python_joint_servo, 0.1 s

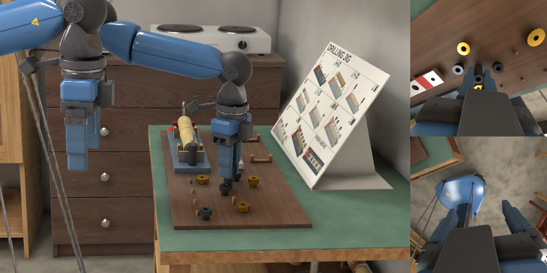R joints 6 -30 137 0 -107 -6, 244 -233 948, 0 0 -100, 0 -100 0, 94. L joints -13 11 71 0 -82 -17, 484 121 791, 0 0 -100, -50 -86 0, 19. Torso joints 780. Base. Camera 445 -1202 1295, -1 95 -31, 100 2 4
right.servo_j([0.108, -0.524, 2.398, 0.000, -1.874, -0.108])
right.gripper.move(0.094)
left.servo_j([-0.229, 0.191, 1.241, 0.001, -1.433, -0.298])
left.gripper.move(0.019)
torso.move(0.780)
base.move(0.000, 0.000, 0.000)

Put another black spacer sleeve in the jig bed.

left.servo_j([-0.229, 0.189, 1.252, 0.001, -1.442, -0.298])
left.gripper.move(0.000)
